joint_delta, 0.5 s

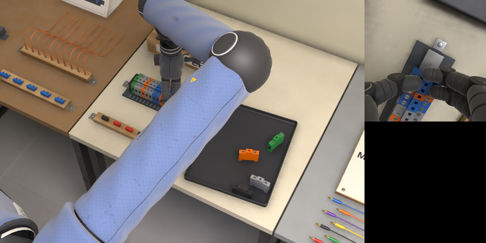R joints 114 4 -118 94 -66 23 -43, 739 109 869, -3 -5 -100, -76 -65 6, 5, tips 0 -17 158, 15 4 158, -15 17 160. Torso joints 574. Base. Camera 27 -706 2181, 40 44 -80, 72 -69 -2

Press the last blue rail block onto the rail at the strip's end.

R503499502500496503499495t500506498i500500500m500490497 T499 B500500500
